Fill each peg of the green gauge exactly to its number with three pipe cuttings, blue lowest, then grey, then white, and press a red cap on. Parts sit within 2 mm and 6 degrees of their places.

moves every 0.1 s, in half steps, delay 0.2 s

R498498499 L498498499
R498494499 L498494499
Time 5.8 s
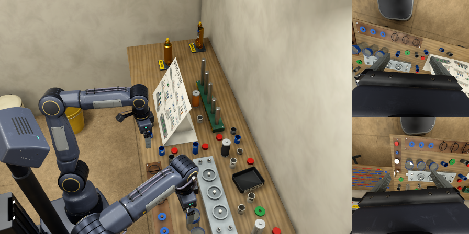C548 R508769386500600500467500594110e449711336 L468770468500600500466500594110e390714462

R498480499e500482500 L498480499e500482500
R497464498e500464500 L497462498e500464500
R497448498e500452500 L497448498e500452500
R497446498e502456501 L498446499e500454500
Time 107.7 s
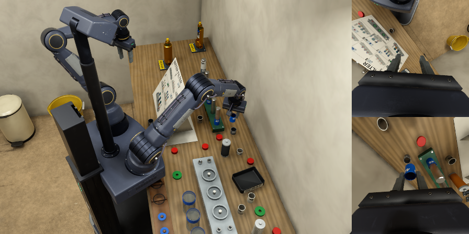C548 R573816547507598520406500533031e523717488 L437761588500600500416500554052e372701544

R456450572
R450478583
R443496595
R444502596
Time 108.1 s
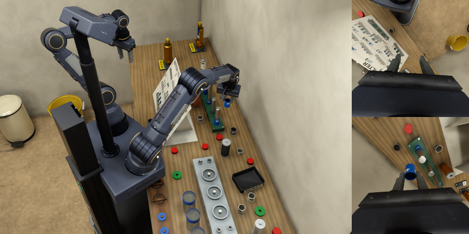C548 R563805564506598520406499533031e517716494 L437761588500600500416500554052e372701544

R447504586
R461502566
R476500537
R490500513500500500500
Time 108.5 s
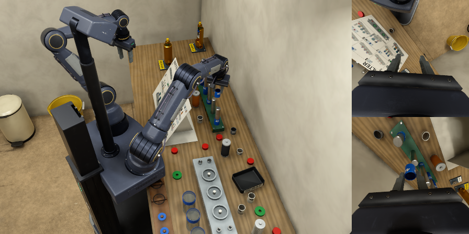C548 R555806580506598519406500533031e512721506 L437761588500600500416500554052e372701544

hold
hold
hold
hold
R501498496
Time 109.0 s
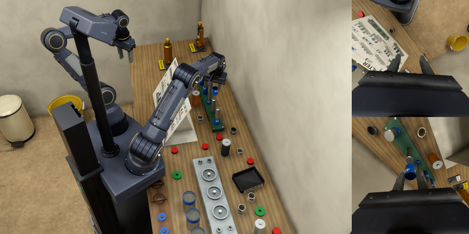C548 R553806582506598519406500533031e512722507 L437761588500600500416500554052e372701544

hold
hold
R500498497
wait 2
R496508489
R494518482501500498500
R495524481
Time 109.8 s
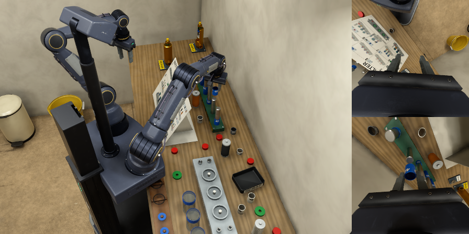C548 R554806581506598519406500533031e512721507 L437761588500600500416500554052e372701544

R496522489
R498524493
R498528496
R500540497
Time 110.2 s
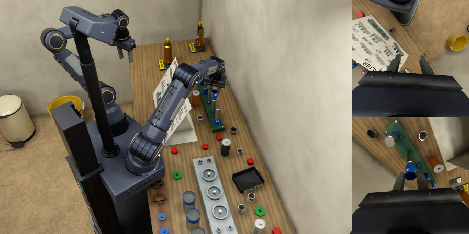C548 R553811579507598520406500533031e512721506 L437761588500600500416500554052e372701544

R498554499
R500560497
R500560497
R500558497
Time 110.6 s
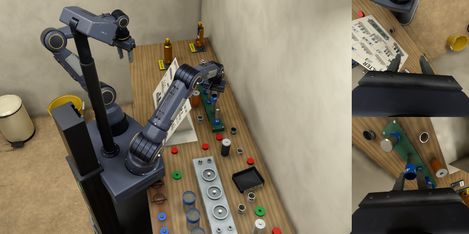C548 R553822579507598520406500533031e514725509 L437761588500600500416500554052e372701544

R500562497
R500560497
R500558497
R500542500
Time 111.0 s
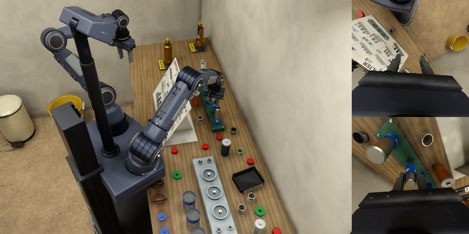C548 R553833578507598520406500533031e516731512 L437761588500600500416500554052e372701544

R498526499500500500521
hold
R500502497
hold
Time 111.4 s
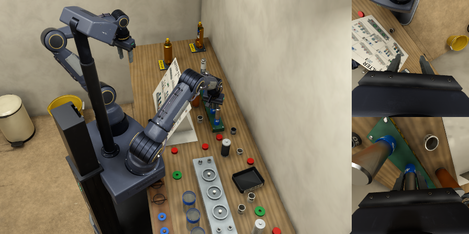C548 R553841579507598520406500533031e518735514 L437761588500600500416500554052e372701544

hold
hold
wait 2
R500470497
R500438497
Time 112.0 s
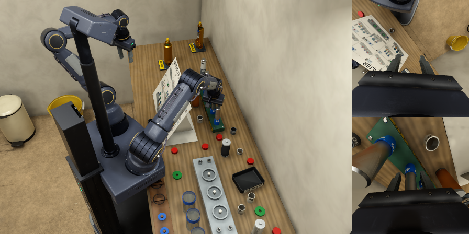C548 R553841579507598520406500533052e518735514 L437761588500600500416500554052e372701544

R498404499
R497392498
R501382496
R503390487500502500500
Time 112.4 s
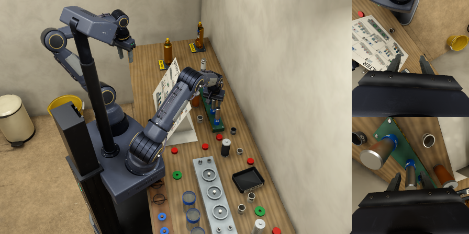C548 R553825578507598520406500533052e515726509 L437761588500600500416500554052e372701544

R510416465501506498500
R520444437501512498500
R528474410503516500500e494456444
R533490394503520500500e496458438
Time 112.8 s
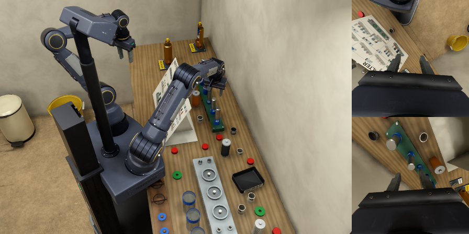C548 R554808574508598520407501536052e512716500 L437761588500600500416500554052e372701544

R535500388503522500500
R535504385504522498500
R534508389504520498500
R533510388501520498500
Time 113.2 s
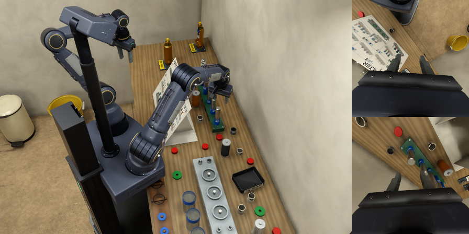C548 R562807550512597521414500550052e511708487 L437761588500600500416500554052e372701544

R535512388501522498500
R535512388501522498500
R535512388502522497500
R534512386502522497500
